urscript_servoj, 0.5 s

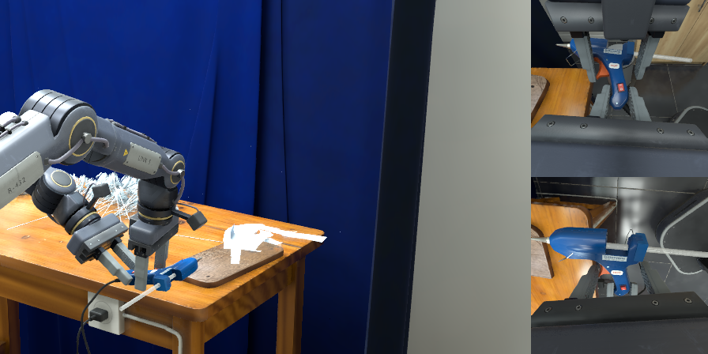R joints -46 85 -5 44 -1 62 82, 465 273 81, -5 16 -99, -59 -80 -10, 64. L joints 88 58 57 118 -17 12 -92, 433 296 77, 60 -54 -59, -71 -69 -9, 28. Torso joints 512. Camera 245 -1265 717, 26 93 -27, 96 -26 3
servoj([-0.8059, 1.4754, -0.0827, 0.7619, -0.0140, 1.0770, 1.4361]) # right
rq_move(106) # right
servoj([1.5440, 1.0037, 0.9952, 2.0603, -0.2988, 0.2142, -1.6095]) # left
rq_move(191) # left
set_torso([0.512])

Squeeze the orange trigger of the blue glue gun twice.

servoj([-0.8086, 1.4780, -0.0846, 0.7570, -0.0165, 1.1042, 1.4352]) # right
rq_move(191) # right
servoj([1.5445, 0.9991, 0.9912, 2.0577, -0.2937, 0.1826, -1.5988]) # left
rq_move(255) # left
